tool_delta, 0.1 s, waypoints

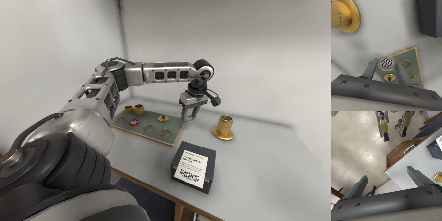R 303 85 -45, 0 100 0, -62 0 78, 110. L 102 286 453, -10 98 17, -88 0 -48, 50. Base. Head 52 29. Camera 388, 0 49 87, 100 0 0

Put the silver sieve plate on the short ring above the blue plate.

R500500500500500500500 L536421462507500530494 B500500500 E495501
